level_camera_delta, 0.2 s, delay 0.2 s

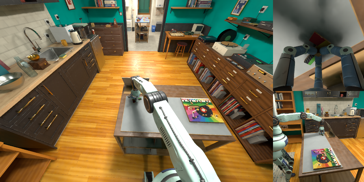R -7 740 597, 0 100 -1, -31 1 95, 9, tips 0 -13 133, 10 6 134, -11 6 133. Base. Camera 1563, 0 72 70, 100 0 0

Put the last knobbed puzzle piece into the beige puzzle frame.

R519462496500501500491t500509494i487493490m511493491 B500500500
